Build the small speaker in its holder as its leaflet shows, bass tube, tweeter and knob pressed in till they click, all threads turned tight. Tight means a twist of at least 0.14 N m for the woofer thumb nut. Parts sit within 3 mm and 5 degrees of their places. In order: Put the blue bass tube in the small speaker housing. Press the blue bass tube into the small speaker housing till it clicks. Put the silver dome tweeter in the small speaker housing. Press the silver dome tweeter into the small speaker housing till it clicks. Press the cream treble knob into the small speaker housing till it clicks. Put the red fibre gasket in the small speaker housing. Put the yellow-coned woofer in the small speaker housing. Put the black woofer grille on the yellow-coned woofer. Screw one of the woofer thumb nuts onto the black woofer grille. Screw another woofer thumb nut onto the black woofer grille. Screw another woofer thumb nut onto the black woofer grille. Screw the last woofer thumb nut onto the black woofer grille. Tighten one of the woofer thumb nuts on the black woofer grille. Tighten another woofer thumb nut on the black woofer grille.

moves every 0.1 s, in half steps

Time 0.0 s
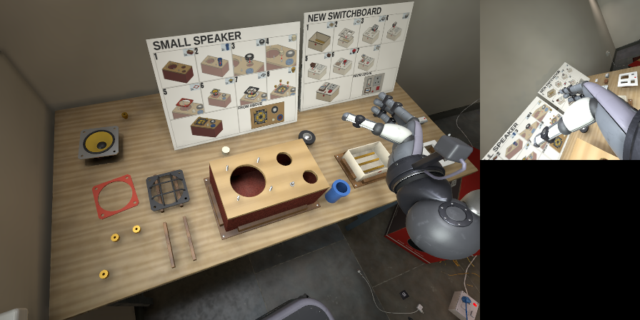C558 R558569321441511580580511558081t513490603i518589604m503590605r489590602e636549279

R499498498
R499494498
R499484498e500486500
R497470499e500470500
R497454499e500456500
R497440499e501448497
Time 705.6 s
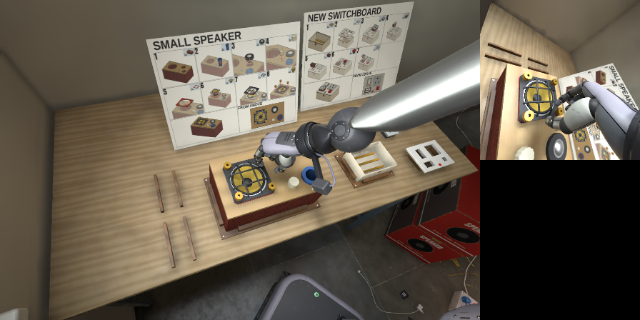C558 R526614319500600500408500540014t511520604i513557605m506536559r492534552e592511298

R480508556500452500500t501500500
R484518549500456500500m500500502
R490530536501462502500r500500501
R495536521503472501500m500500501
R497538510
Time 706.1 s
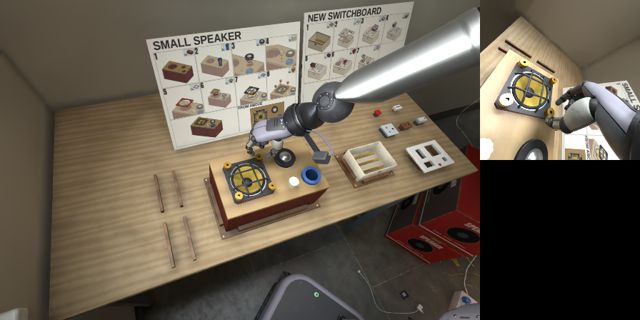C558 R523618328500600500401500511015t512520604i513559605m505536562r492534555e596521313

R498530501500492500500
R499518498
hold
hold
hold
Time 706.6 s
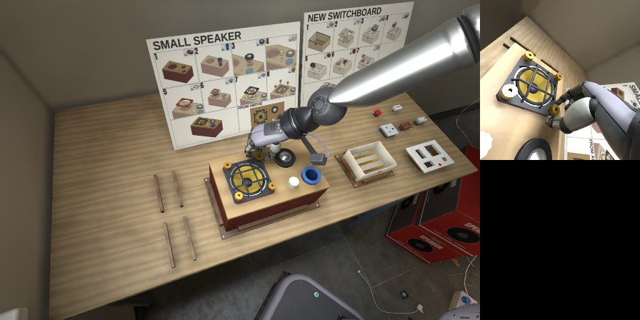C558 R523622328500600500400500508015t512520604i513559605m505536562r492534555e596524317

R499500496
hold
hold
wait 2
Rt500504500i500496500
hold
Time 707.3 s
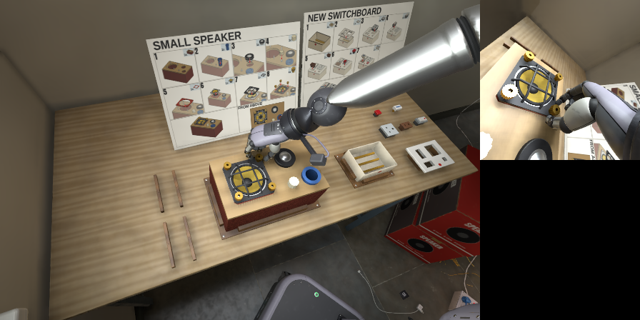C558 R523623328500600500400500508013t512522604i513557605m505536562r492534555e595525317

Rt500504500i500496500
Rt500504500i500496500
Ri500496500
Rt500503500i500496500
Rt501500500i500499500
Rt502517494i503483493m500500499r500500499
Rt505533483i507468482m500500497r500500497
Rt507542473i510461472
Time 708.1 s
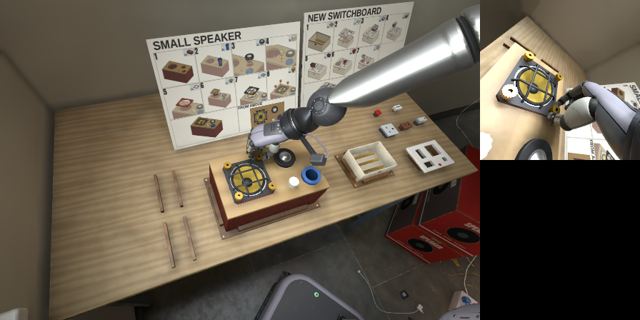C558 R523623328500600500400500508004t512527604i513551605m505536561r492534554e595525317

Rt507540474i509462473m500500497
Rt507540474m500500497r500500498
Rr500500498
Ri509461472m500500497r500500498
hold
Rt508539474m500500498r500500498
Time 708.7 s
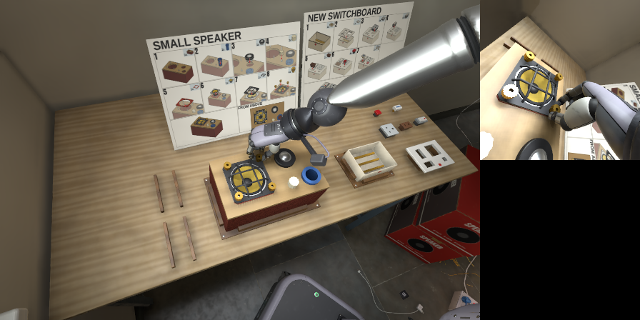C558 R523623328500600500400500508003t511528603i513551605m505537555r492534550e596525317

R499498498502502499500m500500498
R499498498502508499500
R499498498500516500500m500501498r500501498
R499498498500520500500
R499496498500522500500
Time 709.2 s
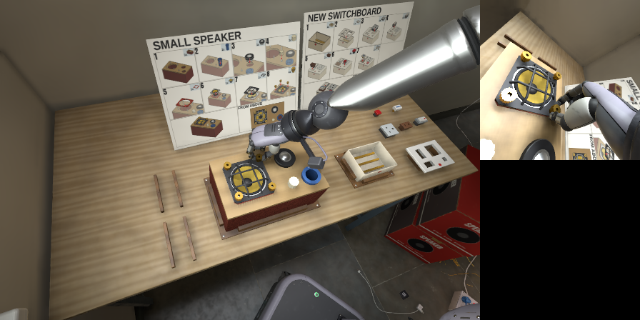C558 R523623328500600500401500516003t510529603i514551605m505538553r492535548e594524315

R499498498502516499500
Rt510539474r500501499
R500498500500504500500
hold
hold
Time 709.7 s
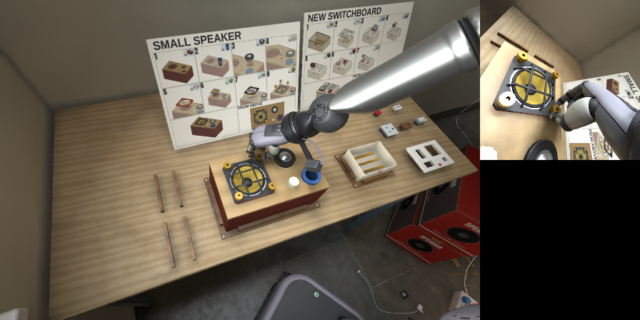C558 R523623328500600500402500522003t509529603i514551605m505538553r492536547e593522314

hold
R499498498500506500500
R499498498500512500500t512539474r500501500
R499496498502516499500
R500496500502518499500
hold
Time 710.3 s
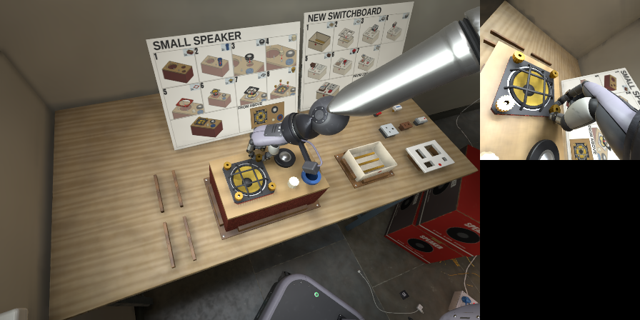C558 R523623328500600500404500529003t510528603i514551605m505538553r492537546e591521312

R499498498
hold
R499498498500502500500
hold
hold
R499498498500508500500
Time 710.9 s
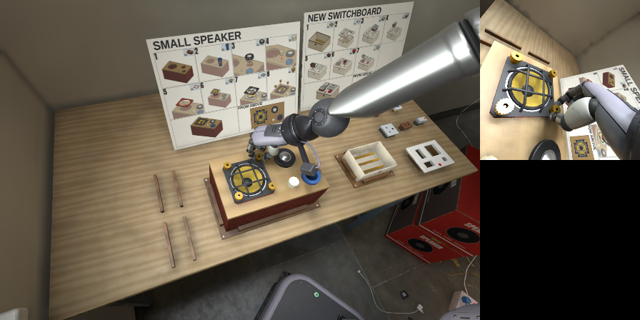C558 R523623328500600500405500532003t510528603i514551605m505538553r492537547e591521311

R500498500500514500500t513540473i509462472
R500498500500514500500
hold
hold
hold
